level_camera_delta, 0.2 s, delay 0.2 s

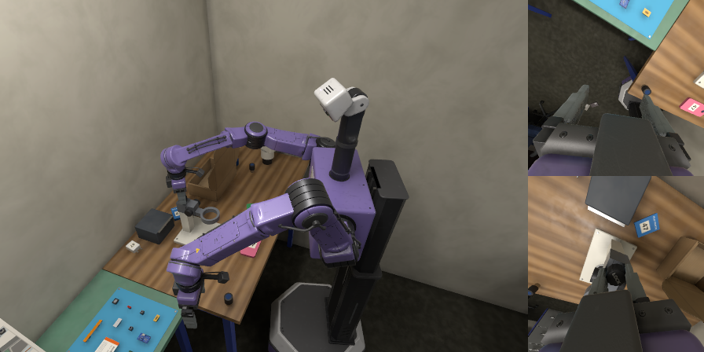R -316 877 924, -1 100 2, -25 -2 97, 34. L -180 857 454, 0 100 0, 6 0 100, 94. Base. Camera 1084, 1 63 77, 100 -2 0

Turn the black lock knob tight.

R501499500500619504494 L501500500 B500500500
